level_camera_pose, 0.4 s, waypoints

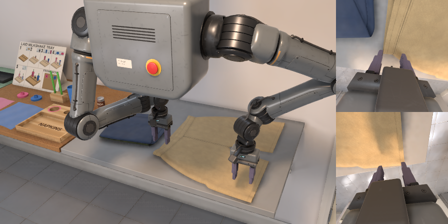R 240 805 997, 0 100 0, 89 0 -46, 51. L -64 808 1282, 0 100 0, 89 0 -46, 50. Base. Camera 887, -2 46 89, 100 4 0
R560701499500600500589500454051 L484702571500600500589500454050 B500500500

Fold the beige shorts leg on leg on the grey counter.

R559705497500600500589500454051 L483705568
